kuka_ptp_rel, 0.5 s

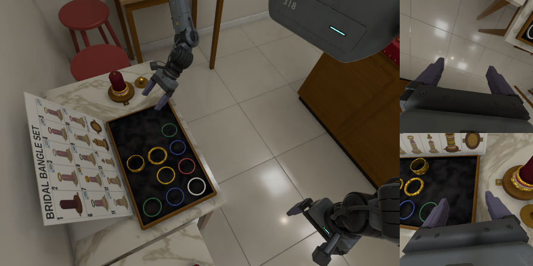R joints 19 71 -92 113 41 -38 -114, 369 -356 78, 75 -5 -66, -6 -100 1, 81. L joints 85 68 -100 121 -75 -10 -45, 376 326 228, 3 -4 -100, -12 -99 3, 94. Torso joints 634. Base. Camera 643 169 829, -37 -33 -87, -73 68 5

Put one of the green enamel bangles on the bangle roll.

R: PTP_REL {A1 1.97, A2 -10.73, A3 -2.89, A4 -0.83, A5 1.91, A6 -1.88, A7 -10.81}
L: PTP_REL {A1 -0.10, A2 -0.09, A3 -0.04, A4 -0.05, A5 0.12, A6 -0.08, A7 0.01}
